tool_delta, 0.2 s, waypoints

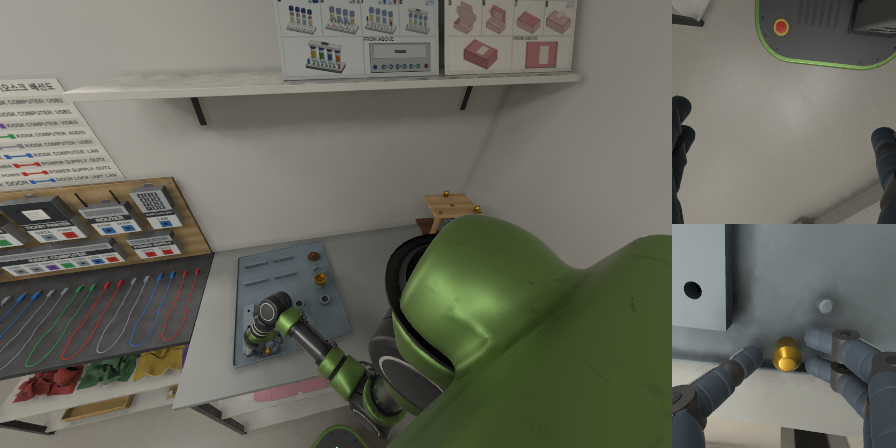R -237 830 302, 0 100 0, 87 0 48, 30, tips 0 -24 146, 12 23 147, -12 23 146. L -182 875 -216, -9 99 9, 72 13 -68, 126, tips 0 75 145, 12 -74 147, -12 -74 147. Base. Head -47 41. Camera 1617, 0 65 76, 100 0 0

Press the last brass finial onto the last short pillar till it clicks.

R500500500500500501484t500511500i500490500m500491500 L500500500500500500500 B500501501 E503500
